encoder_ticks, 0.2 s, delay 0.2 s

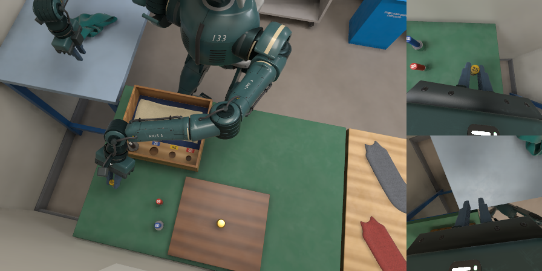R joints 114 80 -91 114 -76 109 -74, 357 -379 153, 0 0 -100, -94 -34 0, 20. L joints 101 2 -101 59 71 -70 -113, 664 -7 105, 59 6 -80, 8 -100 -1, 17. Torso joints 254. Base. Camera 620 315 961, -27 -17 -95, -53 85 0
3342,2955,1017,3345,1178,3289,1211,20,3196,2067,899,2718,2858,1246,766,17,254,0,0,2048

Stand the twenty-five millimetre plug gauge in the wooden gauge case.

3342,2955,1017,3345,1178,3289,1211,20,3268,2174,924,2956,2859,1129,916,0,254,0,0,2048
